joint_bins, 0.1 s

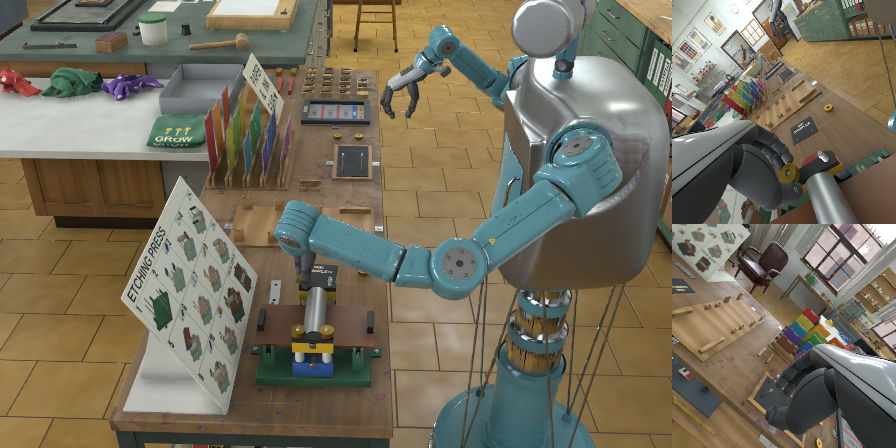R joints -11 55 44 136 65 -95 18, 345 -421 210, 0 0 -100, 100 0 0, 27, tips 14 26 124, 21 68 125, 4 68 125. L joints 63 32 -40 65 86 -86 -61, 562 219 125, -1 -3 -100, -17 98 -3, 28, tips 15 -26 124, 24 -68 125, 6 -69 125. Torso joints 350. Base. Camera 460 1332 949, 3 -85 -53, -100 -3 0

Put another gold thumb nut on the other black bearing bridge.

128 128 128 128 128 128 128 73 128 128 128 128 128 128 128 128 128 128 128 128 128 128 128 128 84 128 128 128 128 128 128 128 128 128 128 128 128 128
